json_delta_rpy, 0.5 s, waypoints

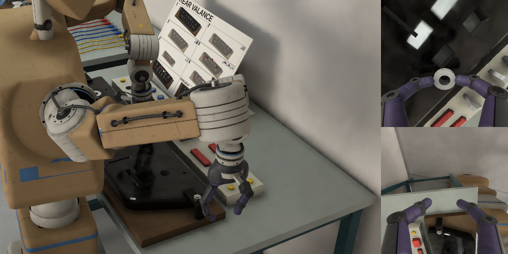R 338 -303 157, 0 0 -100, -100 1 0, 45, tips 0 -32 146, 0 30 146. L 318 218 59, 10 13 -99, 59 79 16, 33, tips 0 25 130, 0 -24 130. Base. Camera -155 -1245 1031, 33 78 -52, 93 -37 4

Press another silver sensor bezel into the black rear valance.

{"right": {"position": {"x": 0.0, "y": -0.7, "z": 0.2}, "rotation": {"roll": 0.1, "pitch": 0.0, "yaw": 0.0}, "thumb": {"thumb_x": 0.0, "thumb_y": -0.7, "thumb_z": 0.1}, "index": {"index_x": 0.0, "index_y": 0.6, "index_z": 0.2}}, "left": {"position": {"x": -20.3, "y": -63.0, "z": -5.4}, "rotation": {"roll": 1.3, "pitch": -1.0, "yaw": 0.0}, "grip": 0.14, "thumb": {"thumb_x": 0.0, "thumb_y": -4.0, "thumb_z": -1.2}, "index": {"index_x": 0.0, "index_y": 6.6, "index_z": -2.1}}}
